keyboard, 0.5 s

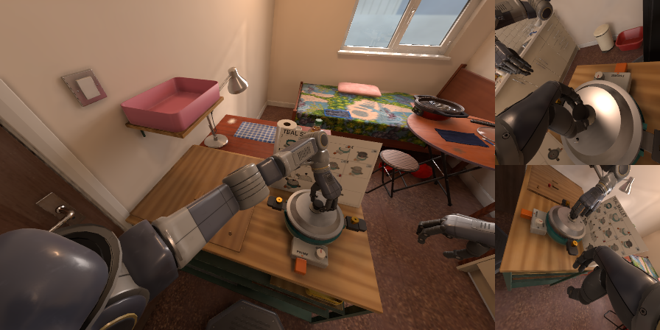R 523 481 175, 0 100 1, -65 -1 76, 39, tips 15 20 124, 24 74 126, 6 74 125, -10 40 66, -21 38 60. L 266 533 345, 0 100 0, -49 0 87, 29, tips 19 -23 124, 24 -68 126, 5 -66 125, -10 -43 56, -22 -42 50. Base. Camera 674, 0 69 72, 100 0 0

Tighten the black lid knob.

R> x1 L> a1 r2 q11 x15 thumb -2 0 0
